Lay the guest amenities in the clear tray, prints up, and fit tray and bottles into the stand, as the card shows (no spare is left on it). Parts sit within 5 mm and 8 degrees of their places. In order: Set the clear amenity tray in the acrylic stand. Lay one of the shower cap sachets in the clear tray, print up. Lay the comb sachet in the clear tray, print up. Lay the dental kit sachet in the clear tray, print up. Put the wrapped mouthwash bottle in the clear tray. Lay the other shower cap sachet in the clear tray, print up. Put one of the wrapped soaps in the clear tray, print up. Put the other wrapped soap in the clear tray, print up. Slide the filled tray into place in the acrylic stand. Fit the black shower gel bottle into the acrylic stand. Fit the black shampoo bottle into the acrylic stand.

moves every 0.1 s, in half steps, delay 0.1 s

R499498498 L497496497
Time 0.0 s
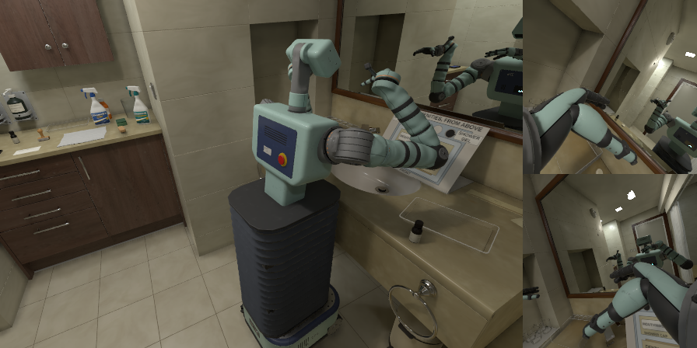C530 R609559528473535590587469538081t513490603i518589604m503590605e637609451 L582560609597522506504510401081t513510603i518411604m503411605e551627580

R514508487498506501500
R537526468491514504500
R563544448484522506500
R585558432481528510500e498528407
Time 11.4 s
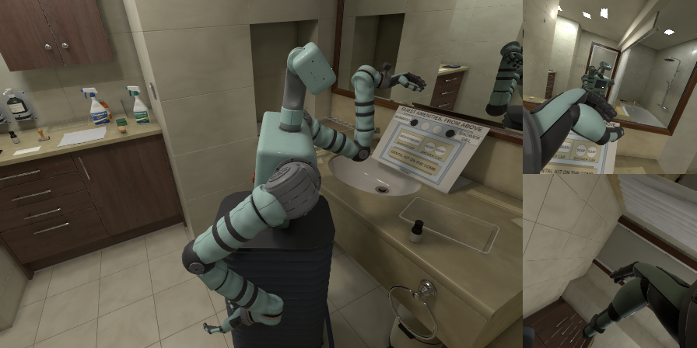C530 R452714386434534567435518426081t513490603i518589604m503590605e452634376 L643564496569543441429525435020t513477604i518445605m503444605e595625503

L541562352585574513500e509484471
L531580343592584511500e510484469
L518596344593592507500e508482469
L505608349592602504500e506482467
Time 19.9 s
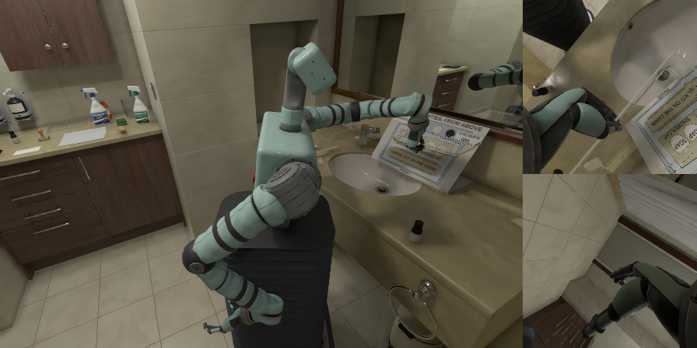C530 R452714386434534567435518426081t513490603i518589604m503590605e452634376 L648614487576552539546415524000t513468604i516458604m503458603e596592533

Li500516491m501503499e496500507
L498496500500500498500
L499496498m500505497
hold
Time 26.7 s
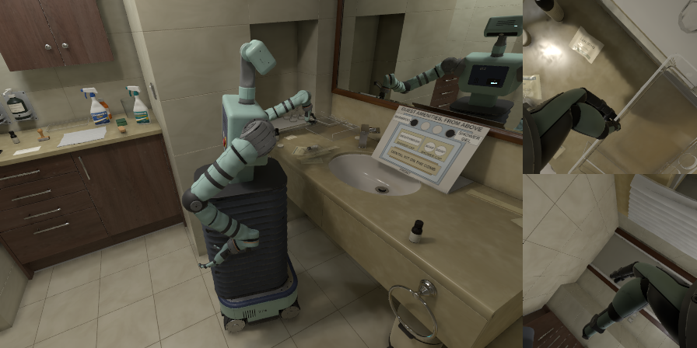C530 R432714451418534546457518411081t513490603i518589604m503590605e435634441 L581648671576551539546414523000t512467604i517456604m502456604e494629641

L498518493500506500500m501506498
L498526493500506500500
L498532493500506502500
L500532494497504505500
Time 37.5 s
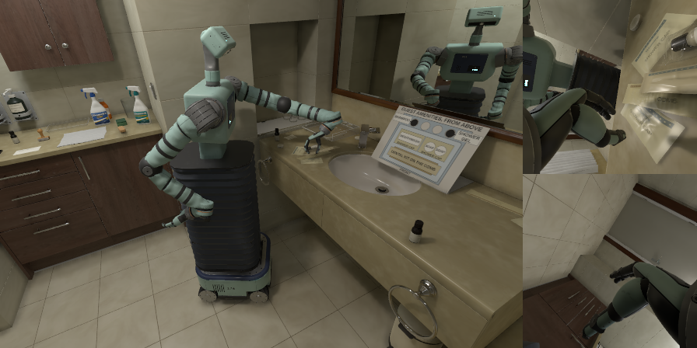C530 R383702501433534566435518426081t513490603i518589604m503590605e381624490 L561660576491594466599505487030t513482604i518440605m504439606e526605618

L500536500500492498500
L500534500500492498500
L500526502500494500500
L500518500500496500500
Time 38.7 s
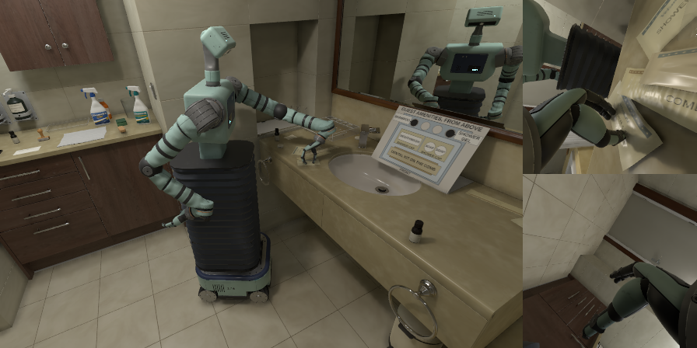C530 R383702501433534566435518426081t513490603i518589604m503590605e381624490 L555671569499594466599505511030t513482604i518440605m504439606e520616622

L468498471498476501500
L473498477500480502500i500498500
L480496481500486500500i500499500
L488488489
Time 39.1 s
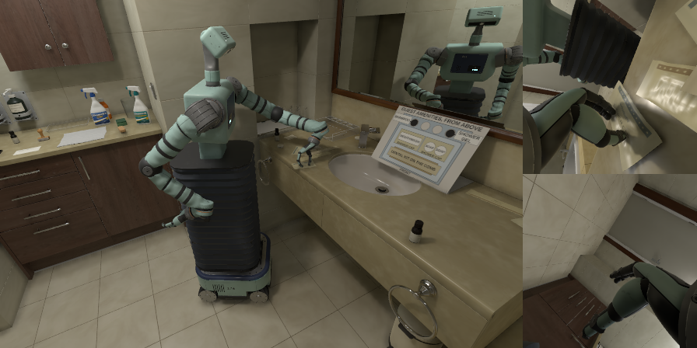C530 R383702501433534566435518426081t513490603i518589604m503590605e381624490 L549671563505594467596504528030t513482604i518440605m504439606e516621628

L493480496500498498500
L482480498510496484500
L466484498520494468500
L458486496525494459500
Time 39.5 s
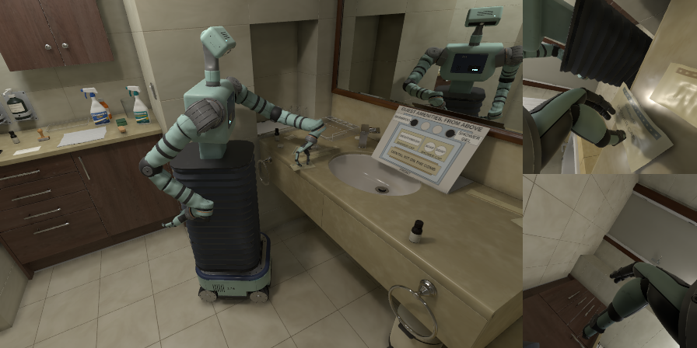C530 R383702501433534566435518426081t513490603i518589604m503590605e381624490 L546668561512595470595498532030t513482604i518439605m504439606e515621631

L456490493525494457500
L458494494525494457500
L458496494527494457500
L458496494527492459500
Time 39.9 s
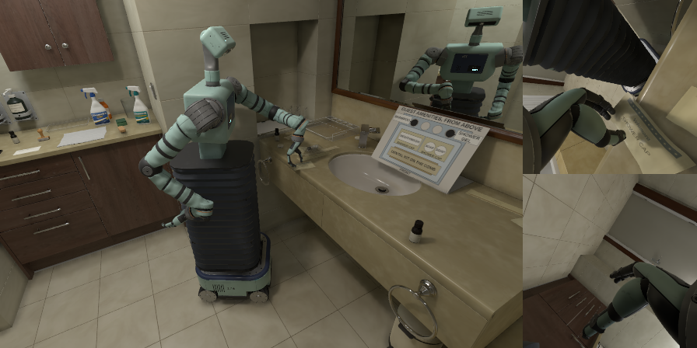C530 R383702501433534566435518426081t513490603i518589604m503590605e381624490 L538667561544589490586461532030t513482604i518439605m504439606e513621637

L460496494525492459500
L462500495527494457500
L466506496527492457500e509510449
L474520496525492457500e499520444
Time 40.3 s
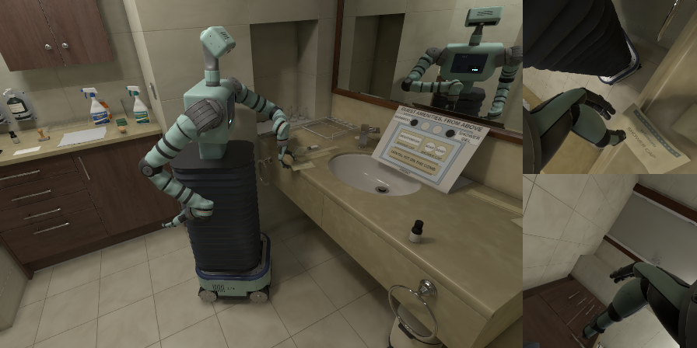C530 R383702501433534566435518426081t513490603i518589604m503590605e381624490 L530666560571570509566429525030t513482604i518439605m504439606e515620631

L481530495525492459500e492524440
L487530495523494465500
L492526498517496473500
L496514499510498486500
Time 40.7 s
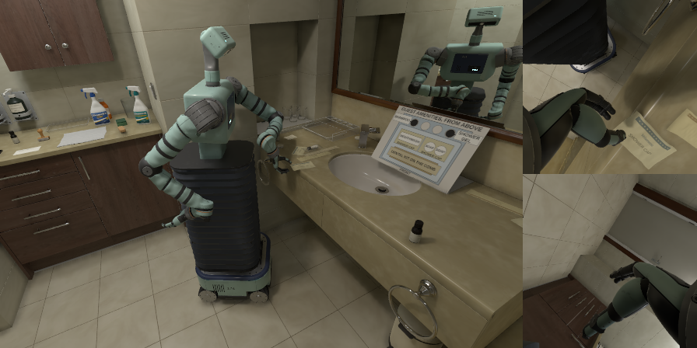C530 R383702501433534566435518426081t513490603i518589604m503590605e381624490 L526671560588541524539409513030t513482604i518439605m504439606e514625619

hold
L500498502
hold
hold
hold
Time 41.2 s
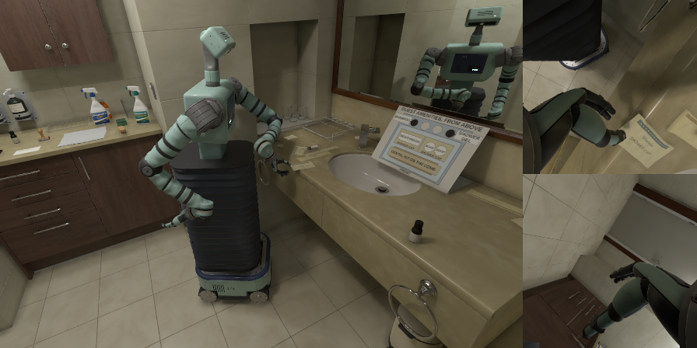C530 R383702501433534566435518426081t513490603i518589604m503590605e381624490 L526673559590534527533406509030t513482604i518439605m504439606e513627616

hold
hold
L501498502
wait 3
L509498504498502500500t500495500i500504500m500506499
L519498507498506500500
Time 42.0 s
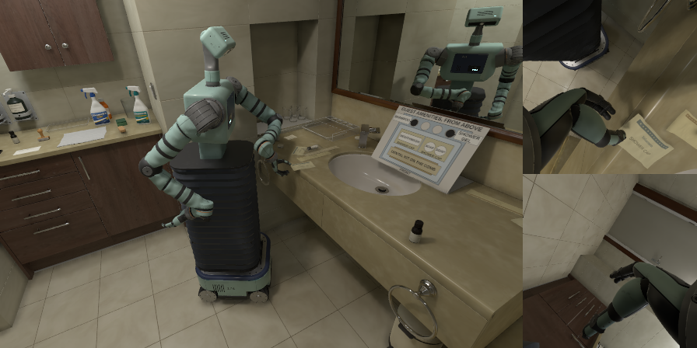C530 R383702501433534566435518426081t513490603i518589604m503590605e381624490 L526673560590534527533406509030t513482604i518439605m504439606e513627617

L526498511500508500500i500504500
L532498514500510500500t500496500i500504500m500505500
L530498514500510500500t500496500i500504500
L522498510500506500500i500504500m500504500
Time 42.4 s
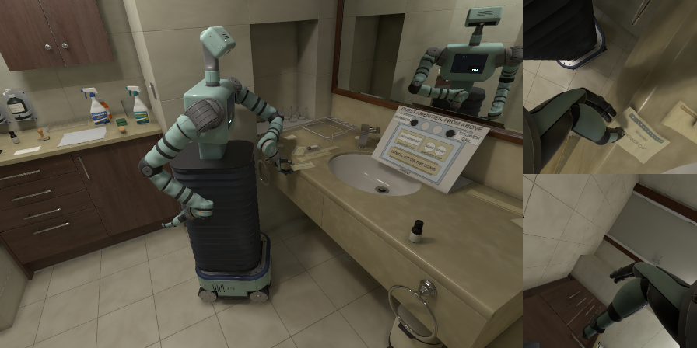C530 R383702501433534566435518426081t513490603i518589604m503590605e381624490 L532673562592534521533406508020t513477604i518444605m504446605e515623621

L511498505500504500500t500496500i500504500m500505500
Lt500496500i500504500
Lt500496500i500504500m500504500
Lt500496500i500505500m500505500
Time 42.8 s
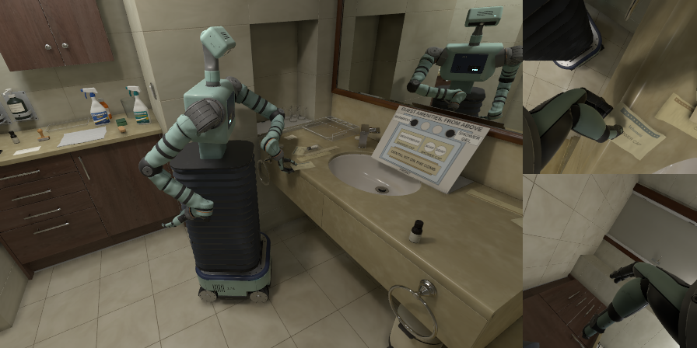C530 R383702501433534566435518426081t513490603i518589604m503590605e381624490 L535673563592534518534406507010t513473604i518449605m504451605e517621623

Lt500496500i500505500m500505500
Lt499496500i500505500m500505500
Lt499496500i500505500m500505500
Lt500495500i500505500m500505500
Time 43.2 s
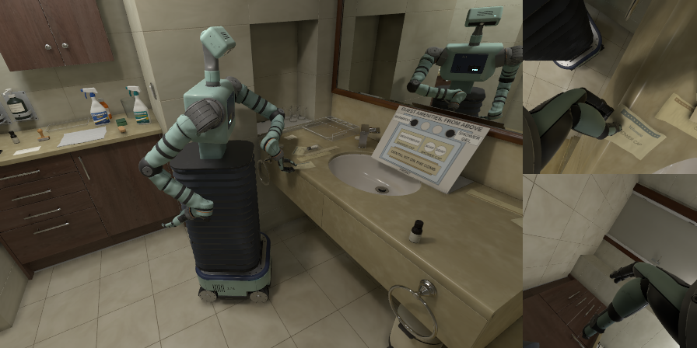C530 R383702501433534566435518426081t513490603i518589604m503590605e381624490 L535673563592534518534406507001t513469604i518454605m504456605e517621623

Lt500495500i500506499m500505500
Lt500493499i500506498
Lt500492498m500504498
Lt500490497i499505498m500505497
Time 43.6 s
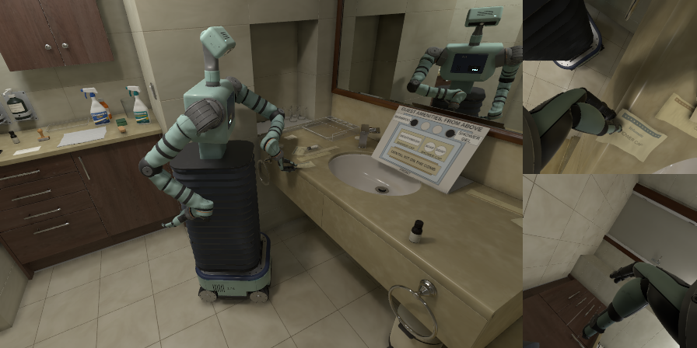C530 R383702501433534566435518426081t513490603i518589604m503590605e381624490 L535673563592534518534406507000t513469606i518457606m503459607e517621623

hold
hold
hold
hold
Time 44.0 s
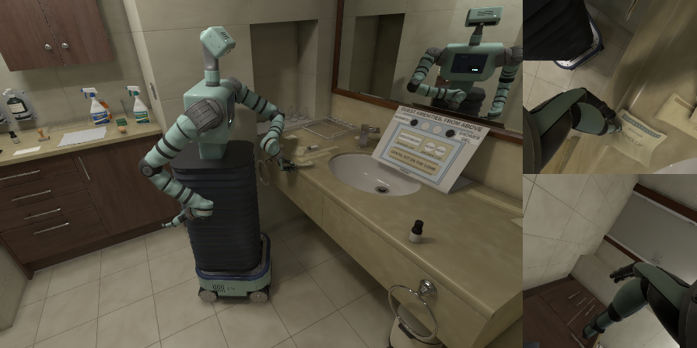C530 R383702501433534566435518426081t513490603i518589604m503590605e381624490 L535673563592534518534406507000t513468606i518457606m502459606e517621623

hold
L503484503
L505468503
L512452503
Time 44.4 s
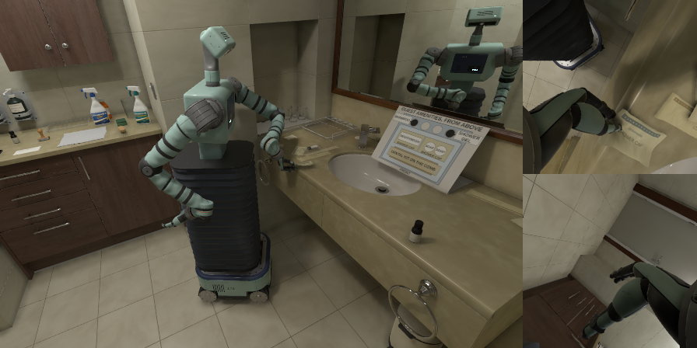C530 R383702501433534566435518426081t513490603i518589604m503590605e381624490 L535672563592534518534406507000t513468606i518456606m502459606e517621623

L516438504
L519420505500500502500
L523412506499498504500
L523420506501498504500
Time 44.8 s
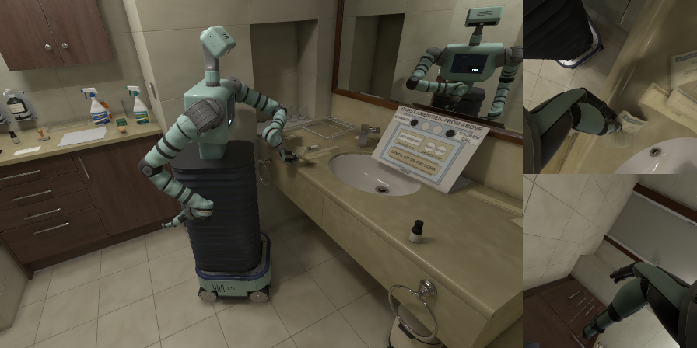C530 R383702501433534566435518426081t513490603i518589604m503590605e381624490 L538659563592535517535406507000t513468606i518456606m502459606e521614625

L520436503
L512464503500500502500
hold
L500496502
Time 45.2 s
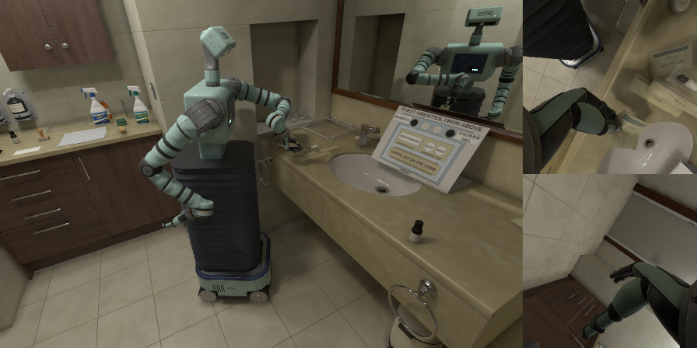C530 R383702501433534566435518426081t513490603i518589604m503590605e381624490 L542646564591538518537407507000t513468606i518456606m502459606e525605626

hold
B500500499
B506504491
B516510475
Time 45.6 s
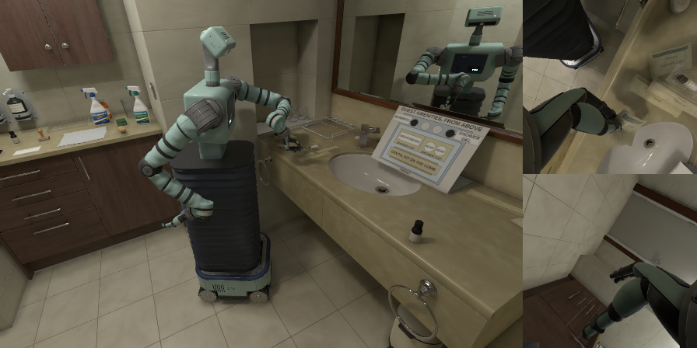C530 R383702501434534567435518426081t513490603i518589604m503590605e381624490 L542645564591538518537407507000t513468606i518456606m502459606e525605626

B527516459
B535520447
B538521442
B536520445
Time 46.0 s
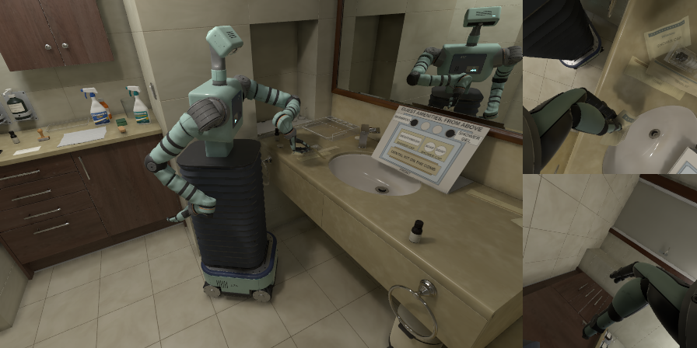C530 R388702514442534574427518434081t513490603i518589604m503590605e385624503 L553645558592537507537407503000t513468606i518456606m502459606e544605621

B529517455
B519511470
B508504487
hold
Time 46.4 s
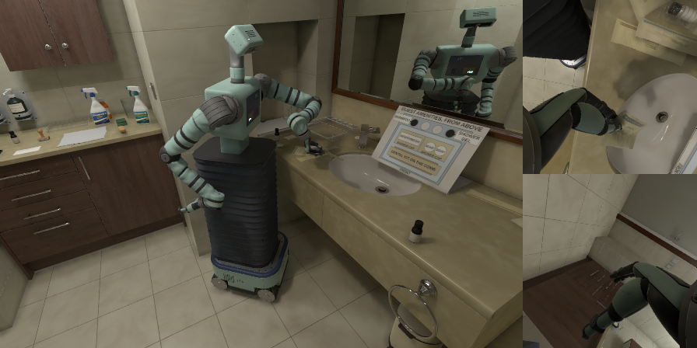C530 R397701527452534581419518445081t513490603i518589604m503590605e391624517 L568646548592538494538408498000t514467606i518456606m502459606e566605612

hold
hold
hold
hold
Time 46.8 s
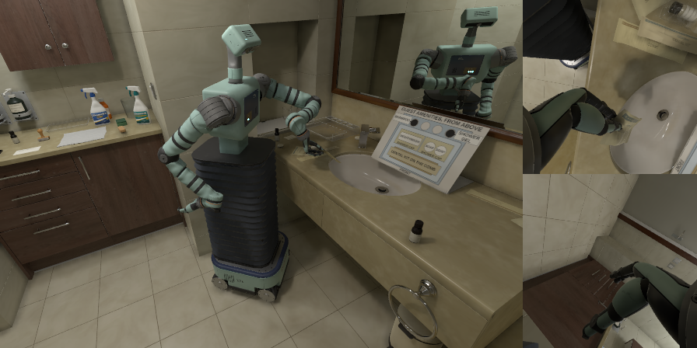C530 R396702527453534581419518445081t513490603i518589604m503590605e392624517 L566645547593537494537407497000t514467606i518456606m502459606e566605611

hold
hold
hold
hold
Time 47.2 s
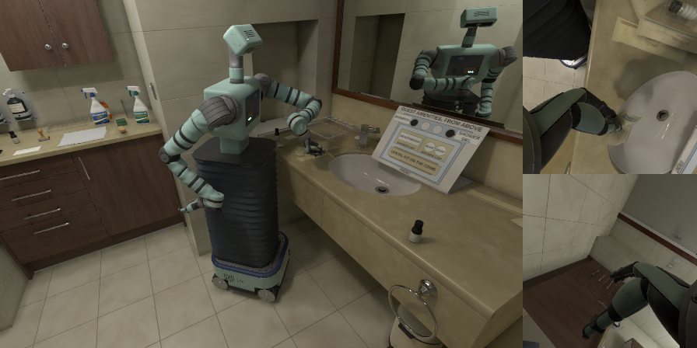C530 R397702527453534581419518445081t513490603i518589604m503590605e392624517 L567646547592538494538407498000t514467606i518457606m502459606e566605611

L504482517500490500500
L512466536498480501500
L516454551498470501500
L519448563498462501500
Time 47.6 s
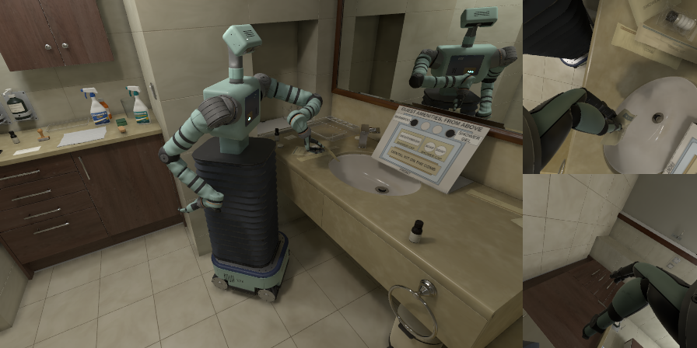C530 R396702527453534581419518445081t513490603i518589604m503590605e392624517 L568642551592538501538408501000t514467606i518456606m502459606e568601613

L523454572497460503500
L524464578497458503500e506448557
L525478582498458501500
L529490583498460501500
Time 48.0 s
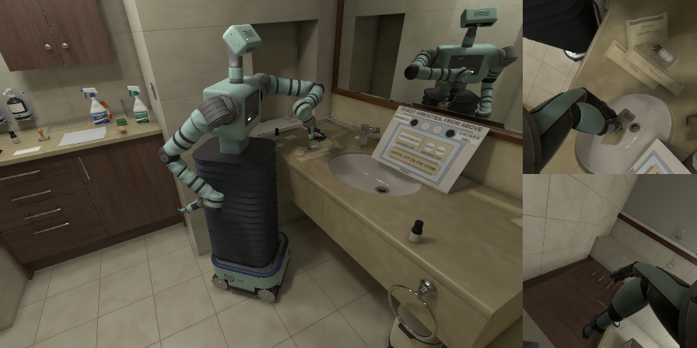C530 R396702527453534581419518445081t513490603i518589604m503590605e392624517 L573633568588540526537408515000t514467606i518456606m502459606e571587623

L529494583498460501500
L527496583498460501500e484486572
L526496585497460503500
L528496585497460503500
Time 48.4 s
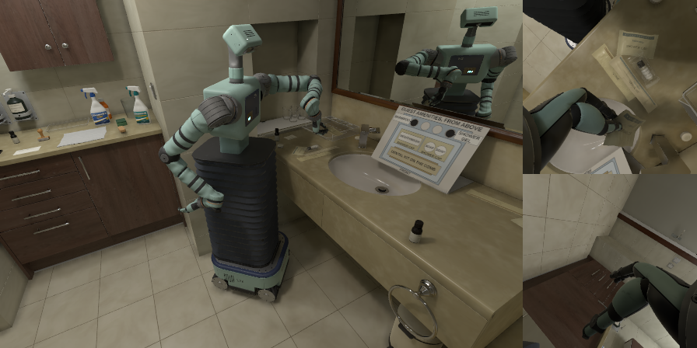C530 R396702527453534581419518445081t513490603i518589604m503590605e392624517 L579632587576542550532409527000t514468606i518456606m502460606e568582639

L528498585498462501500
L529498583498462501500
L529496583498462501500
L528496585498462501500
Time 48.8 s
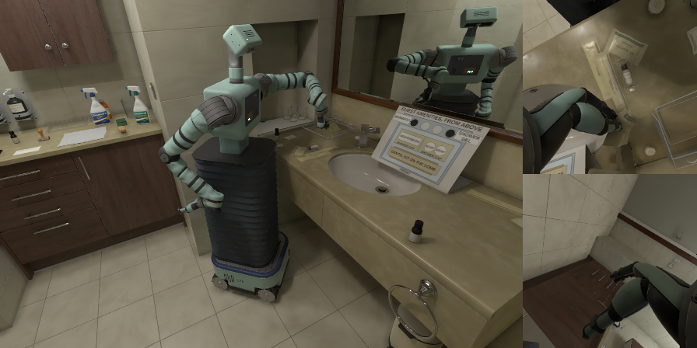C530 R396702527453534581419518445081t513490603i518589604m503590605e392624517 L585632607557545569524411539000t514468606i518457606m502460606e562578654

L528496585498462501500
L529496583498462501500
L529496583498462501500
L528496585498462501500
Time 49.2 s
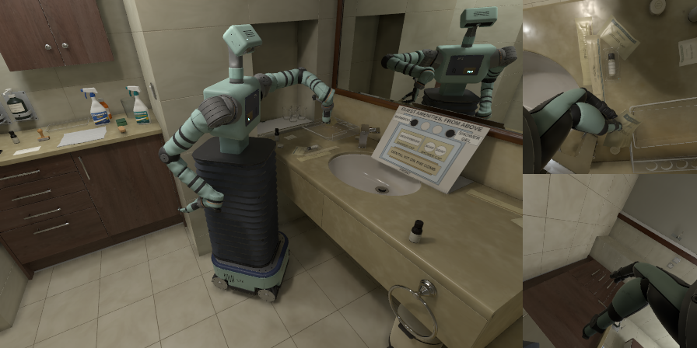C530 R396702527453534581419518445081t513490603i518589604m503590605e392624517 L591632626533548581513412546000t514468606i518457606m502460606e554575665

L530496586498462501500
L530496586498462501500
L528496585498462501500
L528498585498462500500
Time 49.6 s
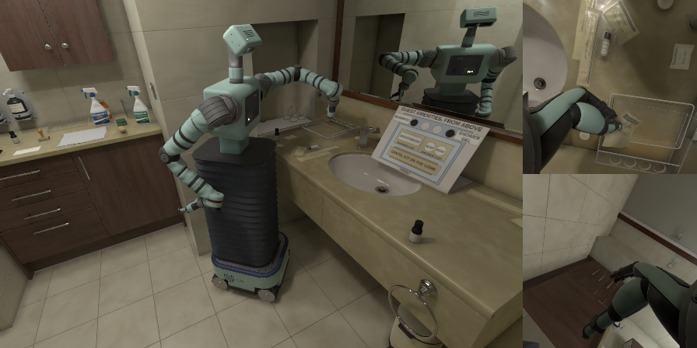C530 R396702527453534581419518445081t513490603i518589604m503590605e392624517 L597632646507550586500414550000t514468606i518456606m502460606e549572671

L529506583498462500500
L529516583498462501500
L528530579498462501500
L525538572498464501500
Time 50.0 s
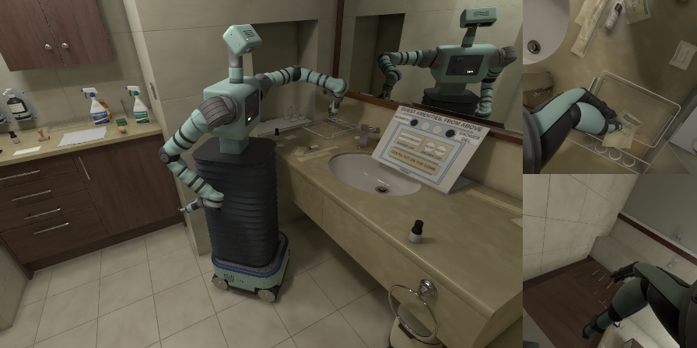C530 R396702527453534581419518445081t513490603i518589604m503590605e392624517 L602634665480552583486415550000t514468606i518457606m502460606e548573672

L522536559500470500500
L516530543500478500500
L507516520500488500500
hold
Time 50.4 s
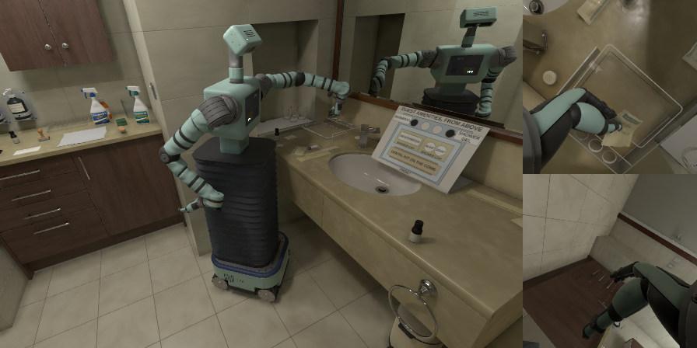C530 R397702528453534581419518445081t513490603i518589604m503590605e392624517 L607642679460553575475415547000t514468606i518457606m502460606e552580668

hold
L499496498
hold
hold
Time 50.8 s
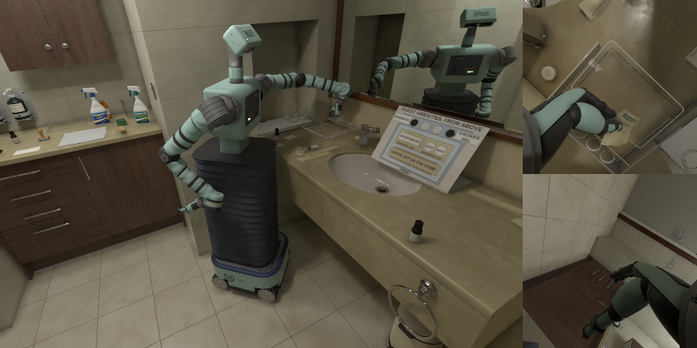C530 R396702527453534581419518445081t513490603i518589604m503590605e392624517 L607643680459553574474415546000t514468606i518457606m502460606e552581667

hold
hold
L497494495
L498494493
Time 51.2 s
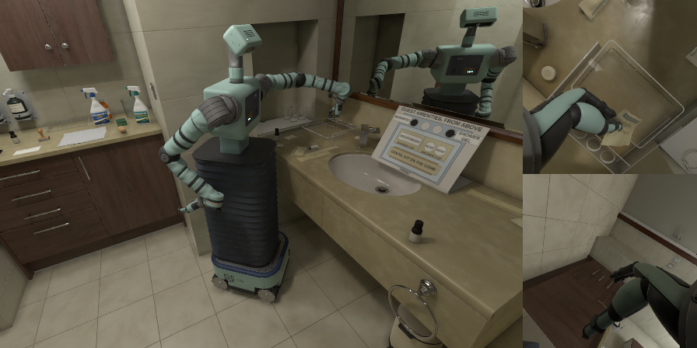C530 R396702527453534581419518445081t513490603i518589604m503590605e392624517 L607643680459553574474415546000t514468606i518456606m502460606e552581667

hold
hold
hold
L498510500
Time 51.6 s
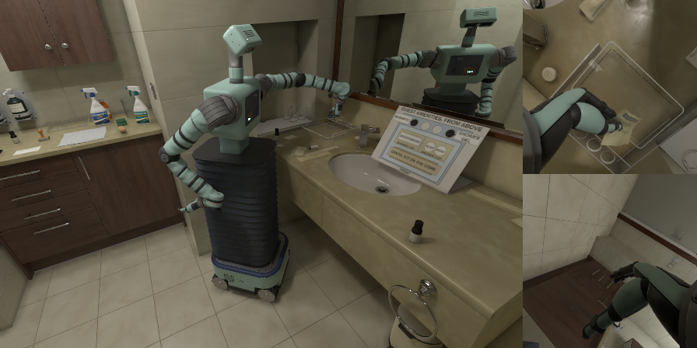C530 R396702527453534581419518445081t513490603i518589604m503590605e392624517 L607643679459553574474415546000t514468606i518456606m502460606e552581667

L498526500
L499536498
L501542496
L502542492499500498500
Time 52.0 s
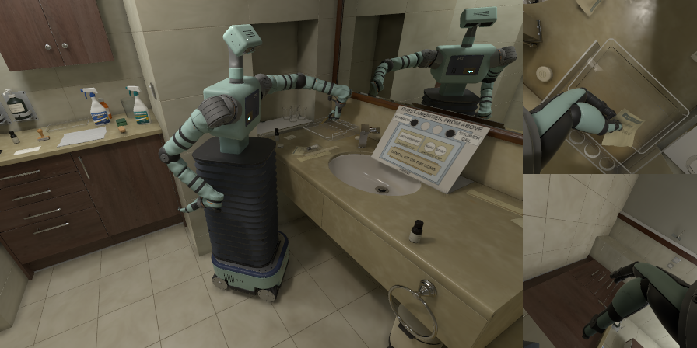C530 R396702527453534581419518445081t513490603i518589604m503590605e392624517 L607649679459553574475415546000t514468606i518456606m502460606e553584666

L503538488
L506534485499500498500
L506530483497500497500
L506524485
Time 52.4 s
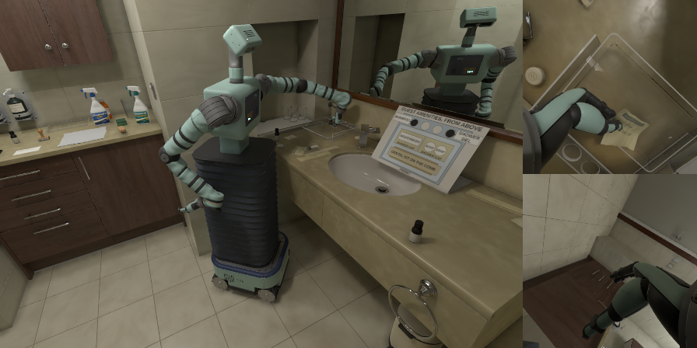C530 R396702527453534581419518445081t513490603i518589604m503590605e392624517 L608658677459554573474416547000t515467606i518456606m502460606e555589663

L505516489
L502506492498500500500
hold
hold
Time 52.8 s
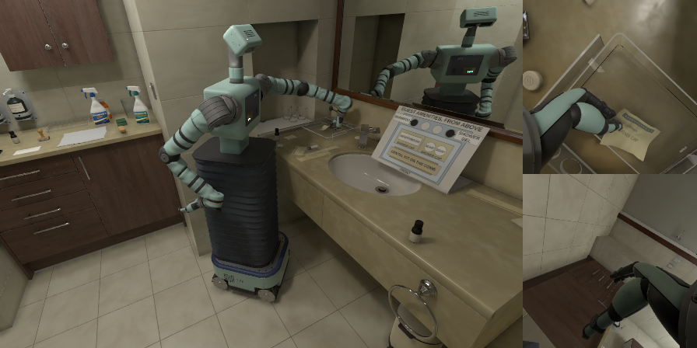C530 R396702527453534581419518445081t513490603i518589604m503590605e392624517 L609663675459556572473417549000t515467606i518456606m502460606e556593660

L498496500
L498496500499500498500t498492498m501503499
L499496498487500493500t498499499i500499500m501496500
L499494498475500485500t498512500i500486501m500487500
